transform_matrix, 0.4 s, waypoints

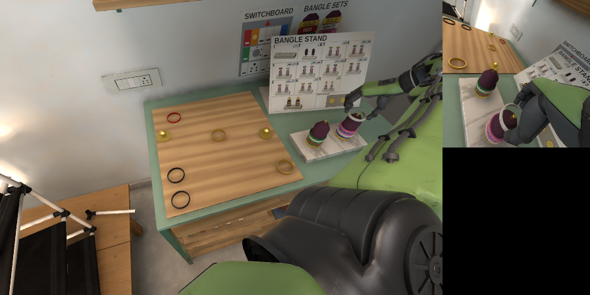R 240 -731 143, 1 0 -100, 94 35 1, 54, tips 15 13 125, 21 82 125, 4 81 125, -12 77 122. Base. Head -37 53. Camera 110 -44 627, 48 -36 -80, -60 -80 0
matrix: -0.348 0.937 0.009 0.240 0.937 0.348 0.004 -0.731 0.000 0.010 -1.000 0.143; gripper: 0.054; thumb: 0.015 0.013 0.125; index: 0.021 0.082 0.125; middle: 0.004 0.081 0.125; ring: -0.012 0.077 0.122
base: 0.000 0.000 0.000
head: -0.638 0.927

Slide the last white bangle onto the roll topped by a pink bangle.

matrix: -0.324 0.946 0.010 0.239 0.946 0.324 0.004 -0.730 0.001 0.011 -1.000 0.128; gripper: 0.039; thumb: 0.016 0.020 0.124; index: 0.021 0.076 0.125; middle: 0.004 0.080 0.125
